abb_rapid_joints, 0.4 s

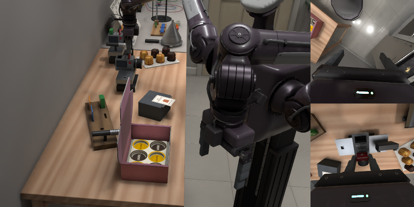R joints 18 133 -70 79 -51 48 -82, 129 -742 201, 1 -1 -100, -58 -82 0, 37. L joints -10 145 32 105 -83 55 130, 413 283 368, 0 0 -100, 0 100 0, 110. Torso joints 728. Base. Camera 843 718 886, -44 -73 -52, -87 50 2
T_ROB_R: MoveAbsJ [17.8,133.0,-70.0,78.6,-50.9,48.1,-81.8], vmax, fine, tool0;
T_ROB_R: g_MoveTo 36.7;
T_ROB_L: MoveAbsJ [-10.0,145.0,31.7,105.1,-83.4,54.9,130.0], vmax, fine, tool0;
T_ROB_L: g_MoveTo 110.0;
Set_torso [727.9];
Set_base [0.0,0.0,0.0];

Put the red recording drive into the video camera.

T_ROB_R: MoveAbsJ [18.6,131.6,-70.8,78.7,-50.1,46.8,-81.3], vmax, fine, tool0;
T_ROB_R: g_MoveTo 25.7;
T_ROB_L: MoveAbsJ [-10.1,145.2,31.8,105.0,-83.4,55.0,130.0], vmax, fine, tool0;
Set_base [0.0,0.1,0.0];
